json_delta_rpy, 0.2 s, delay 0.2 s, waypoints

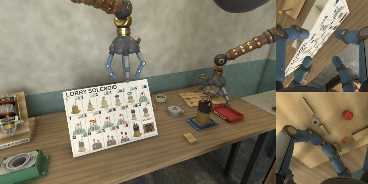R 622 -298 10, 0 0 -100, 1 -100 0, 10, tips 0 -14 163, 142 0 162, 0 15 162, -144 0 159. L 505 384 319, 0 0 -100, -17 -99 0, 83, tips 0 51 179, 52 0 179, 0 -51 178, -52 0 179. Base. Camera -191 553 569, 86 -28 -43, -32 -95 -3

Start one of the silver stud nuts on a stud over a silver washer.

{"right": {"position": {"x": -0.2, "y": -0.4, "z": 17.4}, "rotation": {"roll": 0.1, "pitch": -0.1, "yaw": 0.0}, "grip": 0.00, "thumb": {"thumb_x": 0.0, "thumb_y": 4.0, "thumb_z": -2.0}, "index": {"index_x": -11.1, "index_y": 0.0, "index_z": 8.2}, "middle": {"middle_x": 0.2, "middle_y": -4.6, "middle_z": -3.6}, "ring": {"ring_x": 14.6, "ring_y": 0.0, "ring_z": 11.2}}, "left": {"position": {"x": 0.1, "y": -0.3, "z": 0.1}, "rotation": {"roll": 0.1, "pitch": -0.1, "yaw": 0.1}, "index": {"index_x": -0.5, "index_y": 0.0, "index_z": -0.1}, "middle": {"middle_x": 0.0, "middle_y": 0.2, "middle_z": 0.0}, "ring": {"ring_x": -0.1, "ring_y": 0.0, "ring_z": -0.1}}, "base": {"forward": 0.0, "left": 0.2, "turn_left": 0.0}}
